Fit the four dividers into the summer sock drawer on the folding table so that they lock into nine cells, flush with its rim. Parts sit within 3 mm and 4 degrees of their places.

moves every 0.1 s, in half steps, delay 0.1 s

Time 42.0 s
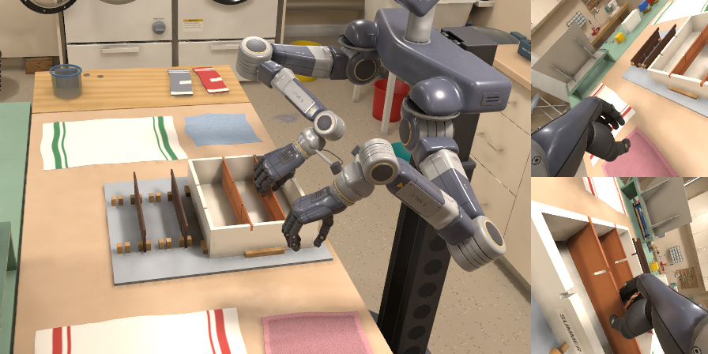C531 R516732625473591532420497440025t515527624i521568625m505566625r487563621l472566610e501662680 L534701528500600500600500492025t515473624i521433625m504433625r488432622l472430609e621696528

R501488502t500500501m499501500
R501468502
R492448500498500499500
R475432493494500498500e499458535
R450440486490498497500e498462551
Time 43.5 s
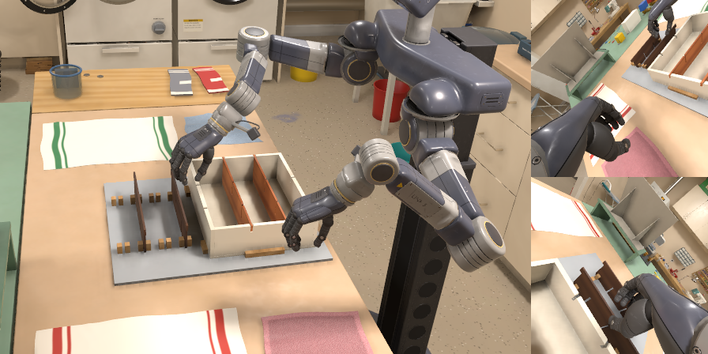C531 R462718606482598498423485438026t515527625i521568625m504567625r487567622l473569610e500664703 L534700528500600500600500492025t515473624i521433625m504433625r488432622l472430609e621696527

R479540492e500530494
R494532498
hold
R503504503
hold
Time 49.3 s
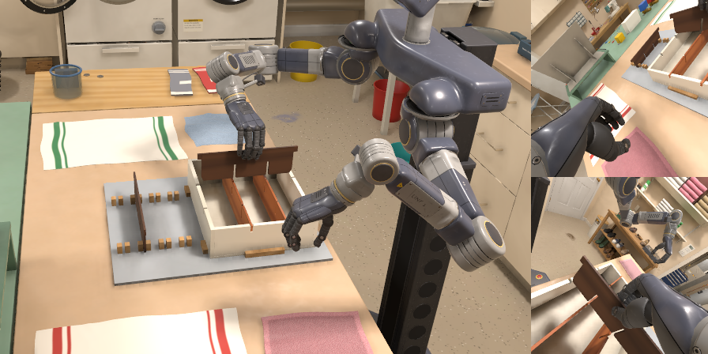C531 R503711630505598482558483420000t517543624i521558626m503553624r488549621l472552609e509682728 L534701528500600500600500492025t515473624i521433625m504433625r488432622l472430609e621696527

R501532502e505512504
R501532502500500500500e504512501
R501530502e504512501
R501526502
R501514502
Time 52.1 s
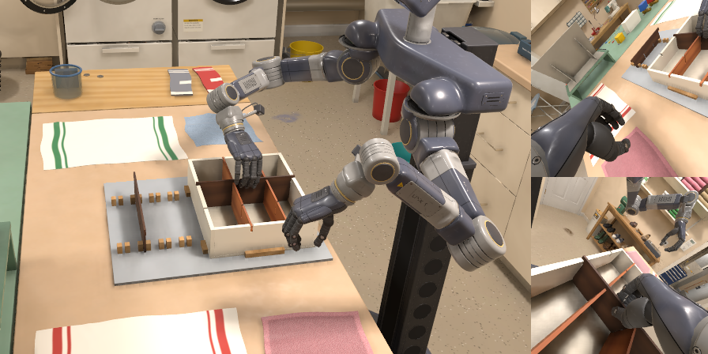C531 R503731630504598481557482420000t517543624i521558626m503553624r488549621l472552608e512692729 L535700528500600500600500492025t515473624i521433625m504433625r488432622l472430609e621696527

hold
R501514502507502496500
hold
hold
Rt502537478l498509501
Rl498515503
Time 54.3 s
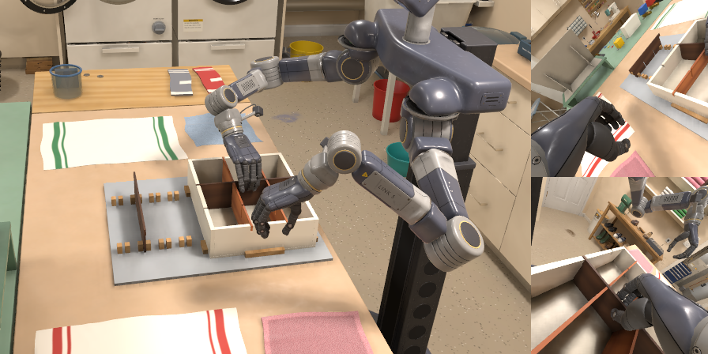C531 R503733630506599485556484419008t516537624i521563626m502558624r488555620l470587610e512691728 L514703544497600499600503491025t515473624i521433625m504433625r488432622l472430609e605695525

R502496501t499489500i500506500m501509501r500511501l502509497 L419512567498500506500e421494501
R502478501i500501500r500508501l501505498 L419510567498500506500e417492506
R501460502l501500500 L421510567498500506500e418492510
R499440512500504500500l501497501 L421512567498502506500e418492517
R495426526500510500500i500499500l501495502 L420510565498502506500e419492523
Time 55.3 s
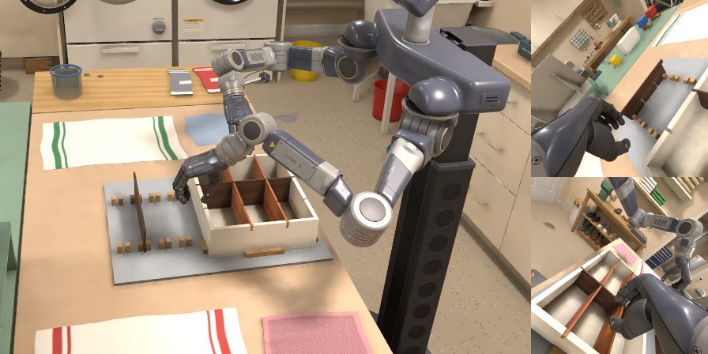C531 R497712652501599484532484406026t515526624i521567626m503567625r488567622l473582610e524683748 L468710580489599496599511490025t515473624i521433625m504433625r488432622l472430609e560689536

R478472594502534501500l499496499e567490558 L420512563498500506500
R478472594502534501500l500496500e567490550 L420512563498500506500
R480472594502534501500l500493500e567490544 L420510563500500506500
R482472595502534501500l500493500e564490537 L420510563500500506500
R480474592502534501500l500493500e562488532 L423516559498500506500
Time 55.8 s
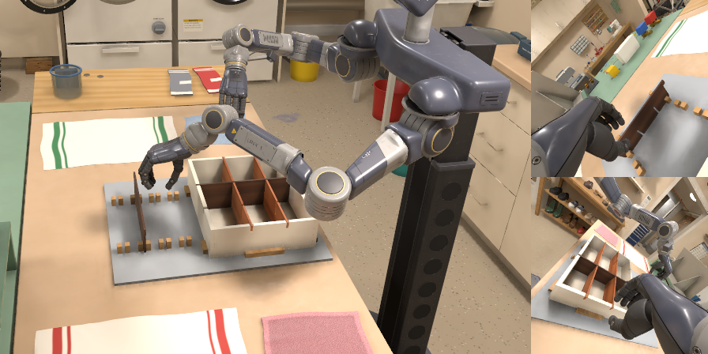C531 R490705679495599485499485401026t515526624i521567626m503567625r488567622l472574609e544680762 L445714598484599495598515489025t515473624i521433625m504433625r488432622l472430609e542685554

R480474588502532501500e557488526 L437526547
R482476578502528501500e547486519 L456540531499500504500
R488480557502520501500 L477542514
R494486536502514501500 L493538502
R498492514 L499520498
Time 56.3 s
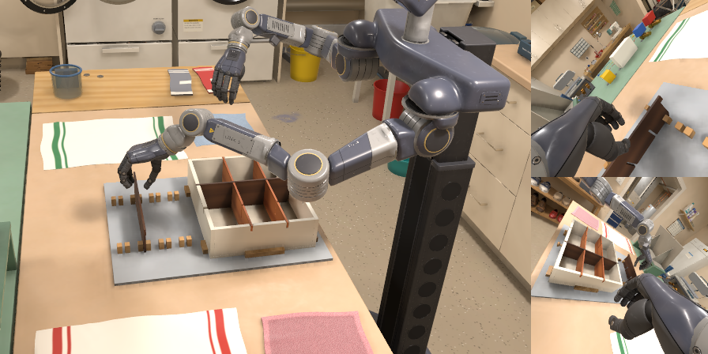C531 R486699698492599488476486404026t515526624i521567626m503567625r488567622l472569610e555678767 L433723607482598494598517489025t515473624i521433625m504433625r488432622l472430609e536686566

R501498502500502500500 L501506496
hold
hold
hold
hold
R504498495 L505498497
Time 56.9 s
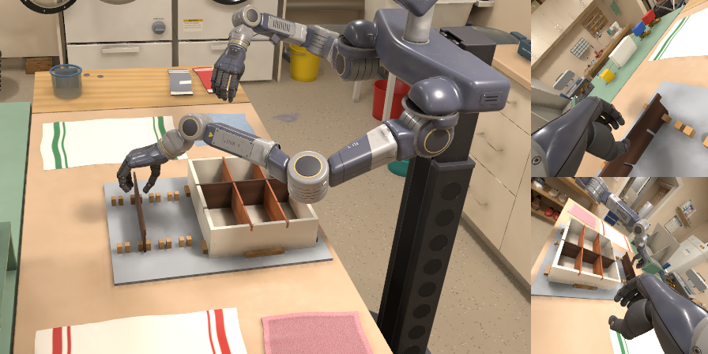C531 R485699698492599488475486404026t515526624i521567626m503567625r488567622l472569610e556678767 L433724607482598494598517489025t515473624i521433625m504433625r488432622l472430609e536686566

R504498493 L505498495
L504498495
L503498497
hold
hold
L504508499t500495500i500504500m500505500r500505500l500505500
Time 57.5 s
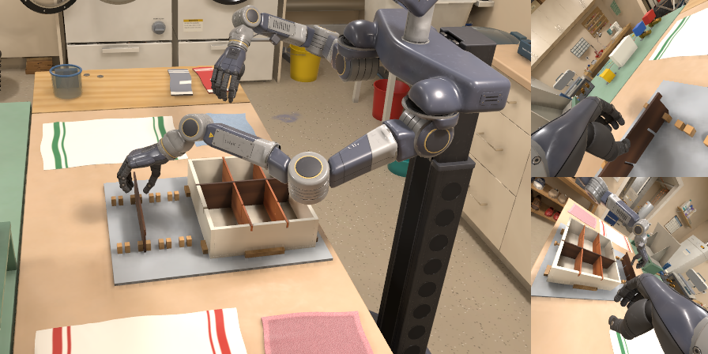C531 R486699698492599488475486404026t515526624i521567626m503567625r488567622l472569610e555678767 L433724606482598494598517489025t515473624i521433625m504433625r488432622l472430609e536687566

L504520499500502500500
L502530499t500495500i500504500m500505500r500505500l500506500
L502534499t500495500i500504500m500505500r500505500l500506500
L504530501t500496500i500504500m500505500r500505500l500506500
L502520499t500495500i500505500m500505500r500505500l500506500
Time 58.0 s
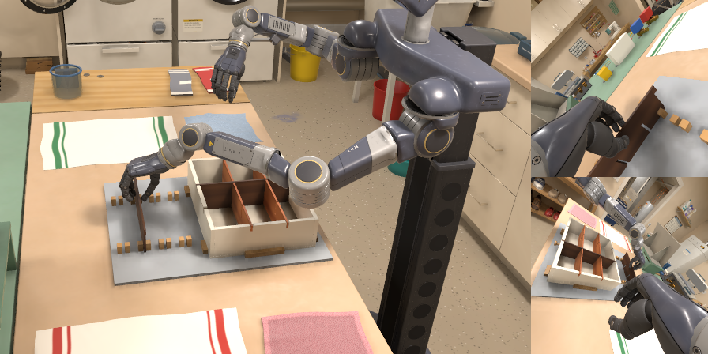C531 R486699698492599488475486404026t515526624i521567626m503567625r488567622l472569610e555678767 L433732606482598495598517488011t515466625i521439625m504441626r488440622l472439610e537690567

L502508499t500495500i500505500m500506500r500505500l500506500
Lt500495500i500505500m500506500r500505500l500506500
Lt499500500i500500499m500506500r500506500
Lt501484494i499509497m500503498
R502498499 Lt504468484i499517492m500506495
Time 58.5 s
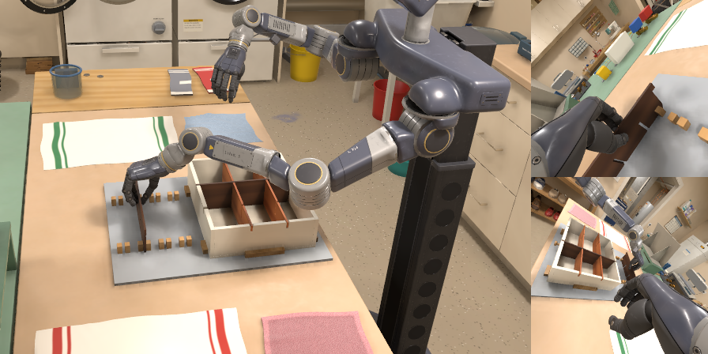C531 R486699698492599488475486404026t515526624i521567626m503567625r488567622l472569610e555678767 L433733606482598494598517488002t515462625i521442625m504448626r488448622l472446610e537691567

Lt506458474i499524489m501509493
L502494499t505461476i499525488m501510494
L502478499t504463477i499526487m501511494r500501500l501501500
L507460498t504464478m500512493e496480493
L519448497e502478480
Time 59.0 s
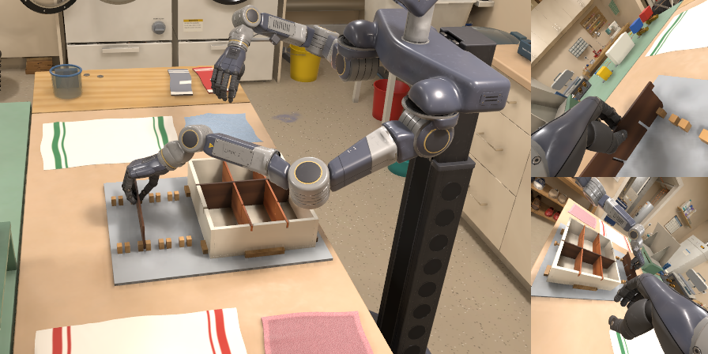C531 R486699698492599488475486404026t515526624i521567626m503567625r488567622l472569610e555678767 L434729606482598495598517488000t517457623i520442625m504447624r488450622l473447610e537689566

L536442498e509482469
L559438498
L578434495
L589436494500506500500t503465479i499527487
L591442494500514500500
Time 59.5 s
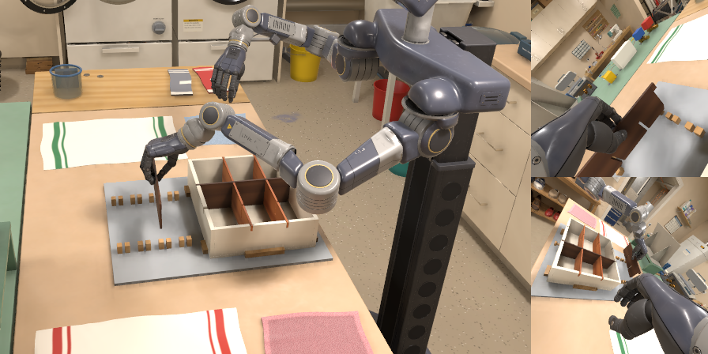C531 R486699698492599488475486404026t515526624i521567626m503567625r488567622l472569610e555678767 L450713606481598495597518486000t517457623i520442625m502448624r488450622l473448610e543686554

L591458494501528498500e543500443
L588476496501542498500e551506444
L581490494501552498500
L574496494501556498500
L572500495501558498500
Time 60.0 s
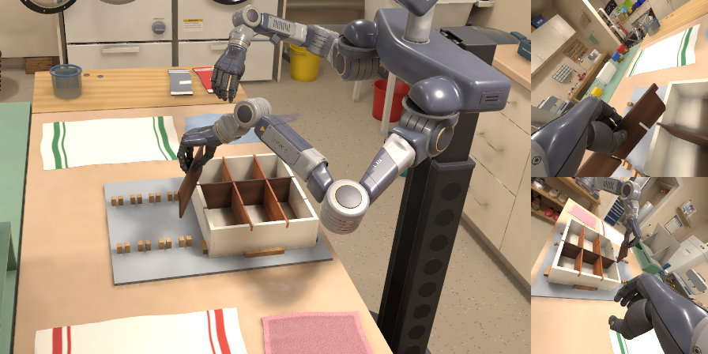C531 R486699698492599488475486404026t515526624i521567626m503567625r488567622l472569610e555678767 L473706605481598502585517450000t517458623i521443626m502448624r487450622l473448610e556690540

L572500495500558500500
L570500495500556500500t502465479i498527486m503512494r500501499
L570500495502556499500
L569500497502558499500r501506497e524512490
L569500497500558500500
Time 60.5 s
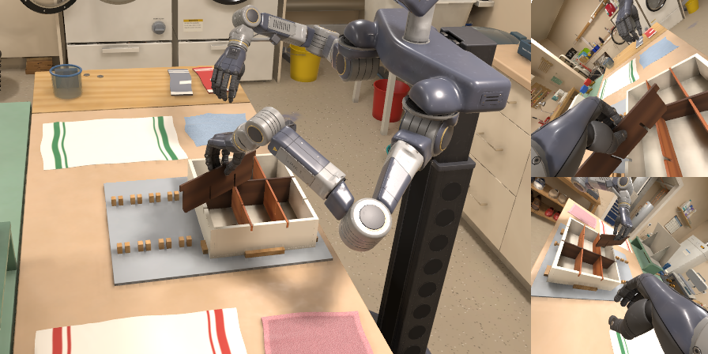C531 R486699698492599488475486404026t515526624i521567626m503567625r488567622l472569610e555678767 L492707604485598512548517414000t516458623i521443626m502447625r487450622l473448610e566695535

L570500495500556500500
L568500494501556498500
L566500496501554498500
L559500498501550498500
L546500498501538498500e496498501
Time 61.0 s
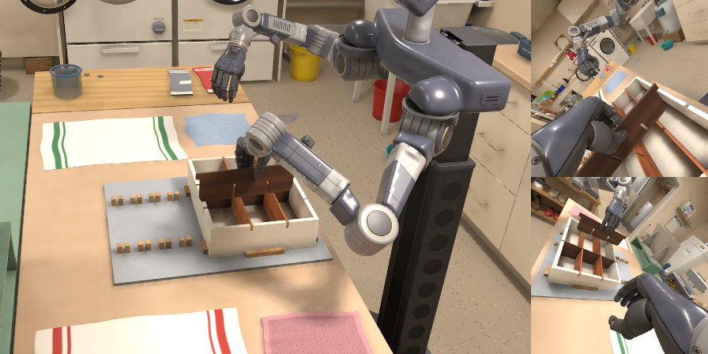C531 R486699698492599488475486404026t515526624i521567626m503567625r488567622l472569610e555678767 L510707603492598517500517401000t516458623i521443626m502448625r487451621l473448610e568697535

L532500498501524498500t501465479r501504498e498498499
L515500498500512500500e498498499
L506500500
hold
L502498501
hold
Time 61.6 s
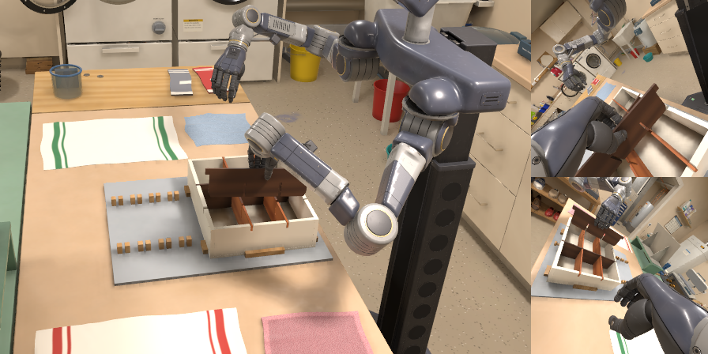C531 R486699698492599488475486404026t515526624i521567626m503567625r488567622l472569610e555678767 L514707603495598517489517402000t516458623i521443626m502448625r488451621l473448610e568697535

hold
L502500501t500465480m503513493r501505497
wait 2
L502498501
Lt500464479m501511494
hold
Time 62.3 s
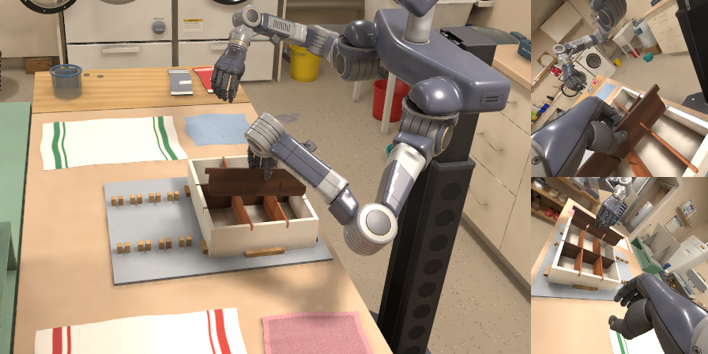C531 R486699698492599488475486404026t515526624i521567626m503567625r488567622l472569610e555678767 L514707603495598517489517402000t516459623i521443625m504448625r488451621l473448610e568697535

Lt503465480
hold
hold
Lt502465479
Lr501504498
Lt501465479
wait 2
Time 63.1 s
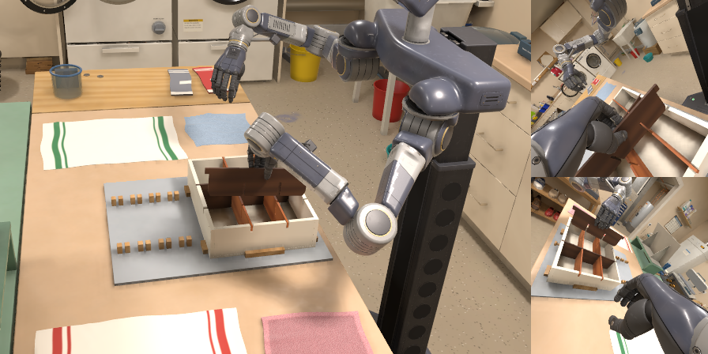C531 R486699698492599488475486404026t515526624i521567626m503567625r488567622l472569610e555678767 L514707603495598517489517402000t516458623i521443625m502448624r488451621l473448610e568697535

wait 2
L501508498499494496500
L499516498500486494500
L499524498500486494500
L501530498
L502534501498498499500
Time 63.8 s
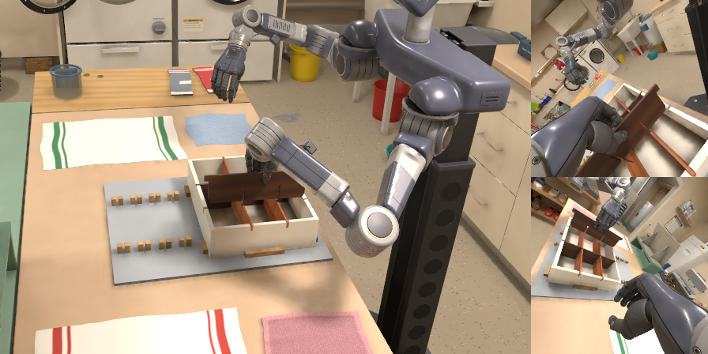C531 R486699698492599488475486404026t515526624i521567626m503567625r488567622l472569610e555678767 L513712603498599517497517401000t516458623i521443625m502448624r488451621l473448610e570700536

L502534499
L502532499e512512501
L502528499
L502516501
hold
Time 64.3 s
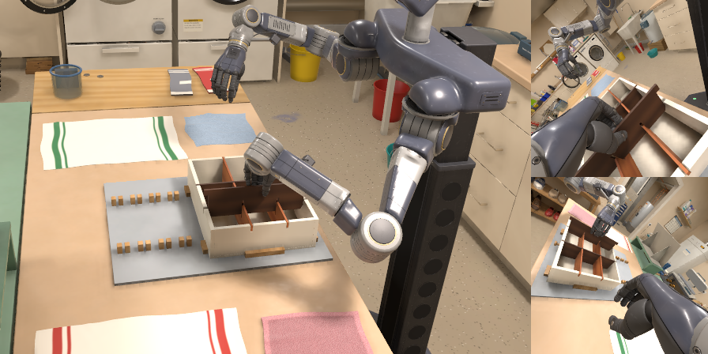C531 R486699698492599488475486404026t515526624i521567626m503567625r488567622l472569610e555678767 L513720603498599516497516401000t516458623i521443625m502448624r488451621l473448610e572703536

hold
hold
L502508499
L502518499502498501500
L502524499
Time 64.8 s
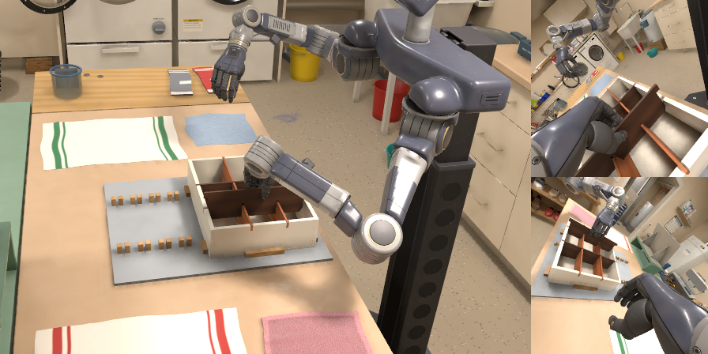C531 R486699698492599488475486404026t515526624i521567626m503567625r488567622l472569610e555678767 L513723603498599516498516401000t516458623i521443625m502448624r488451621l473448610e573705537

L504526499500500500500
L502526499
L502524499
L502520499
L502518499
